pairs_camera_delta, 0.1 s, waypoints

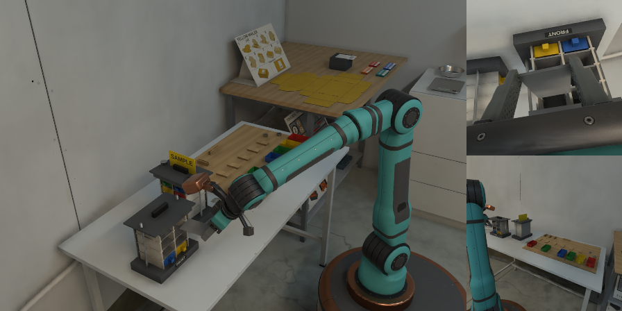R -70 236 1400, -49 60 64, -47 44 -77, 58. Base. Camera 1045, -2 -88 -48

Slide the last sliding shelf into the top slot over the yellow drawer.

position x=-8 y=-3 z=+4 rotation rx=-0.1 ry=-0.1 rz=+0.1 grip=-9 | base forward=-1 left=+1 turn_left=+0.0
